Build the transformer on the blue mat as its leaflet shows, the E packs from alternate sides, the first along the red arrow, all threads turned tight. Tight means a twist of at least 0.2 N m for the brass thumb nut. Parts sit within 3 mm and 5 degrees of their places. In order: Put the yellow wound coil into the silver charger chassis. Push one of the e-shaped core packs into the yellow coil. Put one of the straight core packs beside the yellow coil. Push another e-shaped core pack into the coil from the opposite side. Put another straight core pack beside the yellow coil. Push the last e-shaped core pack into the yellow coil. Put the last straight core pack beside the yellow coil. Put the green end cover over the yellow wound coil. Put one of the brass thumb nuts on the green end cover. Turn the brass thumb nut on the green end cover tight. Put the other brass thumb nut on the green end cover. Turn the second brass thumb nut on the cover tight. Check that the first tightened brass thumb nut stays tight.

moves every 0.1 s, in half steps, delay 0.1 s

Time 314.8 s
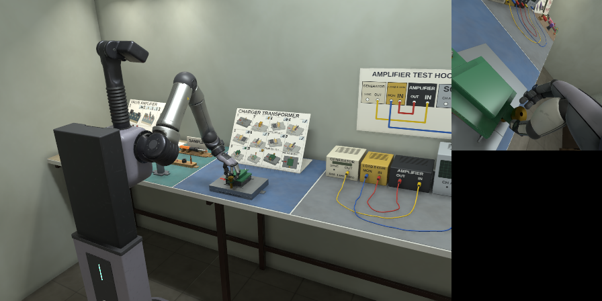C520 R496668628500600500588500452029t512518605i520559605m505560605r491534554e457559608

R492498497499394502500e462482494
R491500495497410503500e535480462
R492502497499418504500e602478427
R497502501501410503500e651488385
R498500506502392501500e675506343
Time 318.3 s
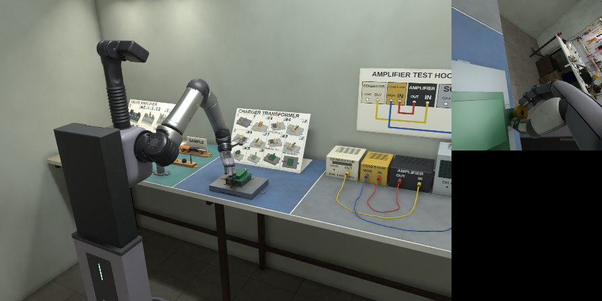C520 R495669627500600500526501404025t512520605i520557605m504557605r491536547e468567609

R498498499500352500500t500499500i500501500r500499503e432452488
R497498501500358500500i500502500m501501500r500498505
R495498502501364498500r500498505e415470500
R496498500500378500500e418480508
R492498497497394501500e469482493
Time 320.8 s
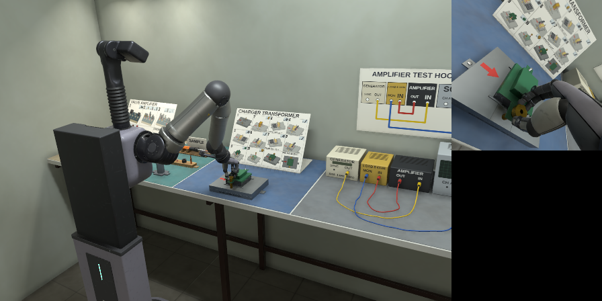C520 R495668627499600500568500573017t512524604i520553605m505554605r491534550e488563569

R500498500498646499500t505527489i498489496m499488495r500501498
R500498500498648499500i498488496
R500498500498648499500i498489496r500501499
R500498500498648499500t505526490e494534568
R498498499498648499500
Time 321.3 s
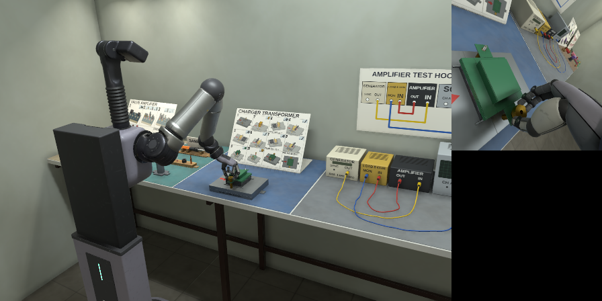C520 R495668627499600500596501472016t512523604i520552605m504553605r491535547e484564588

R498498499498648499500t505525491i498491497m501490496e511544540
R499498497498648499500e503536539
R499498497498648499500e477518551
R499498497498644499500t504519494i498493498m500492497e448502566
R500498500498614499500t501508498i499497499m499497499e444496558
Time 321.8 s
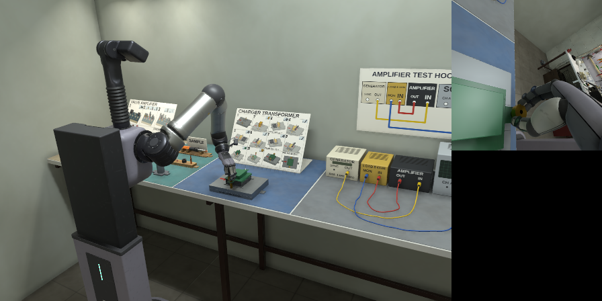C520 R495669627499600500526500403017t513523604i520552605m506553605r491536547e483571598

R500498500501572498500t499500500i500501500m499501500e454496545
R500498500503498499500t500498500i501502500m500502500e438484541
R500498500503430499500t500497500i500503500m500503500e425470534
R499496502501380498500t501497500i500504500m500504500
R497496501500360500500t501497500i500505500m500505500r500499503e425452506
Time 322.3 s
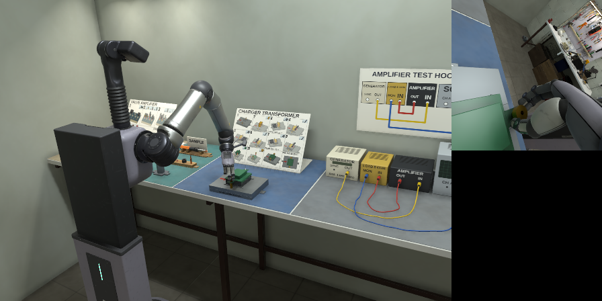C520 R495669627499600501509501400023t512520605i520555605m505556605r491536547e471569608

R497496501500352500500t501499500r500499504
R498498499500352500500r500499505e431452490
R497498501500358500500r500499505
R497498501501368498500r500499504e416470501
R496498500500382500500e420482509
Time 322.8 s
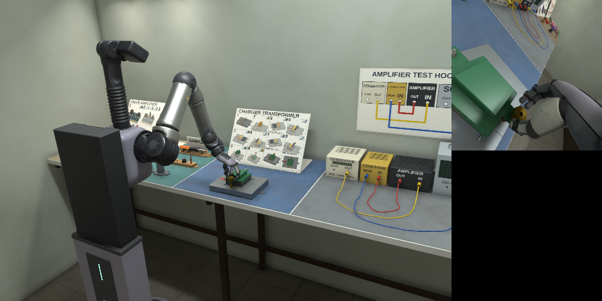C520 R496668627500600500589500455029t513518605i520559605m505560605r491534553e456559608

R492498497499398502500e469484491
R491500495497412503500t499501500r500500501e543478458
R494502498499418504500e608478422
R497500501501408503500e657488381
R498500506504392501500e679508340
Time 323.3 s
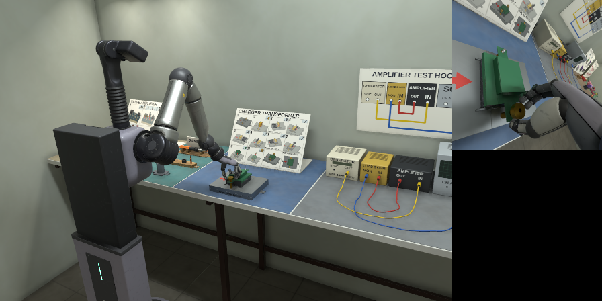C520 R495668627499600499598501521029t513518605i520559605m505560605r491534555e454555604

R496498505504374501500t500506500i500496500m500495500e678534308
R497498503504362500500e653558294
R496498500503376497500i500496500m500495500e608562324
R496500500503416497500t500500499i499496500m500495500
Rt500504499i499499500m500498499
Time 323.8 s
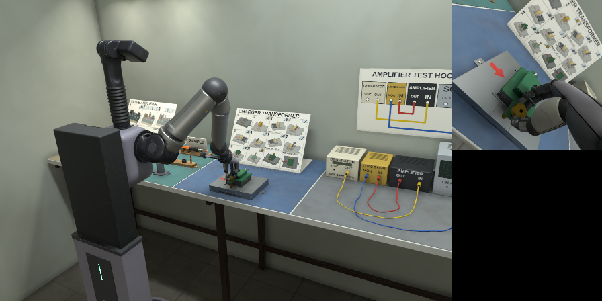C520 R495668627499600499549501587021t513523605i521556605m505555605r491534555e486560569

Rt501516495i499493498m500494497r500500498
R495498502500496500500t502524491i498489496m500491495
R497498501t503526490i498488496m500489495r500500497
Rt504527489i498487496m500488495
R497498503500506500500t505528488i498486495m500487494r500500498
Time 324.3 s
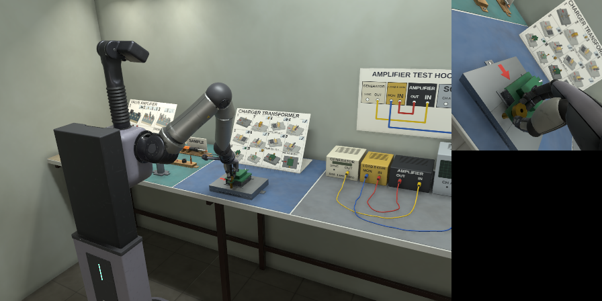C520 R495669627500600500539500592017t511525604i519555605m505554605r491534553e489564563

R497498503500542500500r500500498
R499498504500586500500r500500498
R499498504500622500500
R499498502498640499500t507528487r500501498e474490605
R499498502498646499500
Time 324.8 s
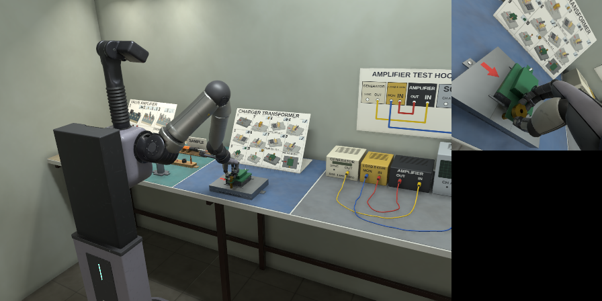C520 R495669627499600501575500567017t510525604i519554605m505554605r491534550e488563569

R499498502498648499500
R499498502498648499500t508529488i499488496r500501498
R499498502498648499500
R499498502498648499500e495534566
R499498502498650499500
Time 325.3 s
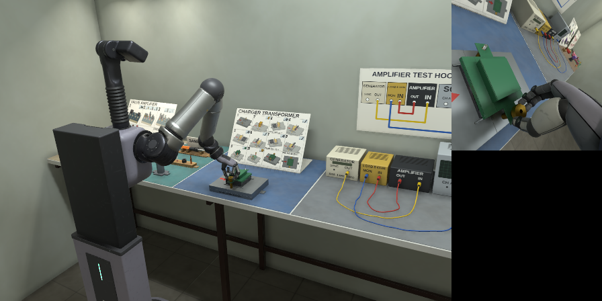C520 R495669627499600500596501472017t511524604i520553604m505553604r491535548e483564588

R499498502498650499500t507529488i498490496m499489495r500501499e513546541
R500498500496650499500e503536539
R501498498496648499500t507527489i498490497m499490496e474518552
R501498498496644499500t506522492i499492498m500492497e446502565
R500498500499614497500t502509498i500497499m500497499e444496560
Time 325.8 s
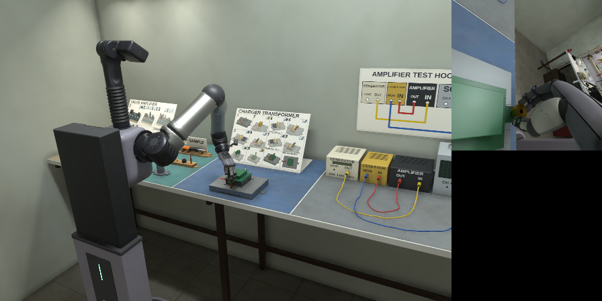C520 R495669627499600500526500404017t511524604i520553604m504552604r491536547e483571598

R500496500501572498500t500499500i500501500m501501500e454496545
R500498500501498498500t500498500i500502500m500503500e437484543
R500498500501432498500t501497500i500503500m500503500e425470536
R497498501501382498500t501497500i500505500m500504500
R496496500500360500500i500502500
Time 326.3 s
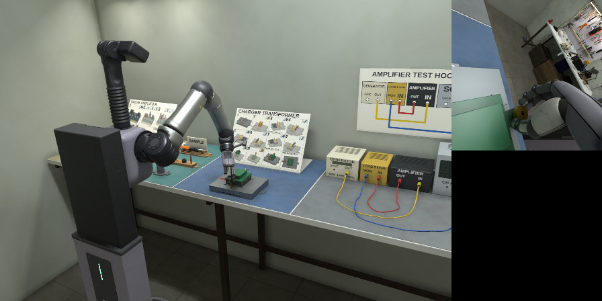C520 R495669627499600500510501400023t511520604i520556605m504556605r491536547e472569608

R496496499500354500500t500497500r500499502e429450497
R498496499500352500500t501499500i500501500r500498505
R497498501500360500500m501501500r500498505e426460492
R497498503501368498500r500498505e416472503
R496498500500382500500t501501500r500499504e420484509
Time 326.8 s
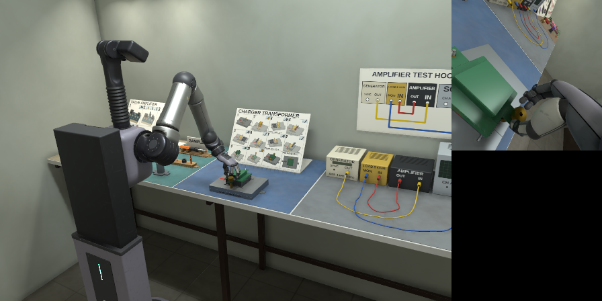C520 R496668628500600500589500455029t512518604i520559605m505559605r491534551e456559608

R492500497499398502500r500500503e467484492
R491500495497412503500e541480460
R492502497499420504500e604478426
R497500501501412503500e651486385
R499500504502394501500e676506346
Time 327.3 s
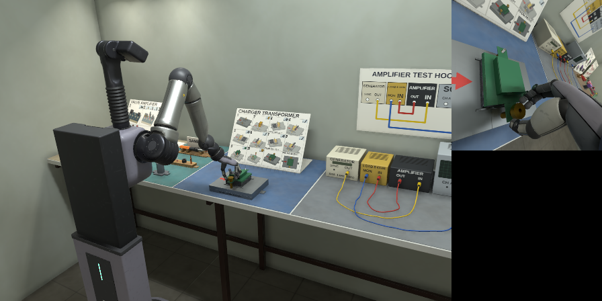C520 R495668627499600499598501520028t513518604i520559605m505559605r491534555e454555604

R496498505504376501500t500505500i500497501m500495500r500500501e679532310
R497498503504364500500e655556295
R497498501504374500500t500505500i500496500e613564320
R496500500503412497500t500504500i500495500m500496500
Rt500507498i499495499m500497499r500500499
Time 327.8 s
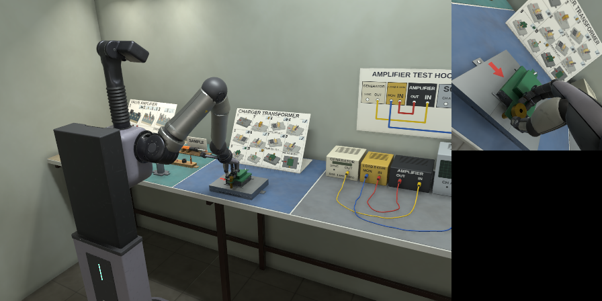C520 R495668627499600499551501586021t513522605i520556606m505555605r491534556e486560570

R495500502501482498500t502519494i498490497m500492496r500500498
Rt503528488i497485494m499487493
Rt504528488m499487494r500500498
R495498502499504502500t505529487i498485494m499486494r500500498
R497498503500538500500t505528488r500500498
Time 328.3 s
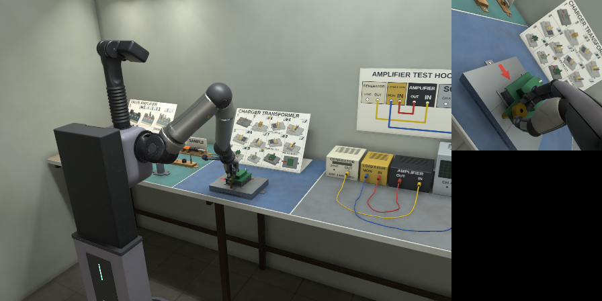C520 R495669627500600500538500592017t511525604i519555605m504554604r491534553e490564563

R497498503500582500500i499484495r500500498
R499498504500618500500r500500498
R499498502498638499500e474490599
R499498502498644499500t508526489i497488495m501489495r500500498
R499498502498646499500t509523491i497490496m501491496r500501498
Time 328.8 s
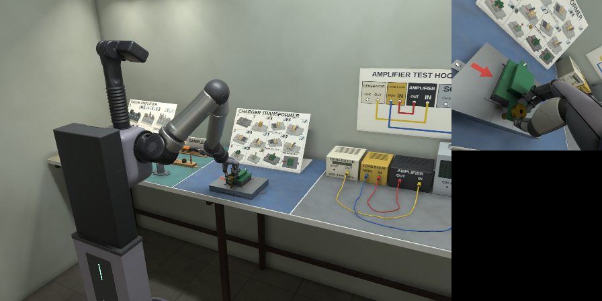C520 R495669627499600500585501553015t508525604i521553605m504552604r491534550e488562572

R499498502498646499500t509520493i497491497m501493497
R499498502498646499500i498492498m500494498r500501498
R499498502498646499500e493532570
R499498504498648499500r500501498
R499498502498648499500e511544545
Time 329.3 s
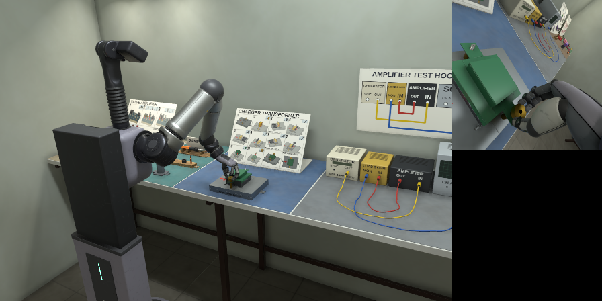C520 R495669627499600500590501457017t511523604i520553605m504552605r491535548e483565591

R499498502498648499500t506520493e502536541
R500498500496646499500t507519494e483522547
R501498498496644499500e454506562
R498498499498610499500e452498555
R497498501501568498500i499494498
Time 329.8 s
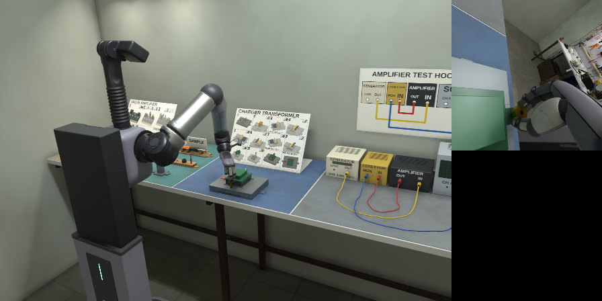C520 R495669627499600500513500401017t511523604i520552605m504553605r491536547e482571600

hold
Rt508522493m500491496
Rt509523492i498492497m500489495
hold
R496498499498504499500t506514496i499495498m500493497
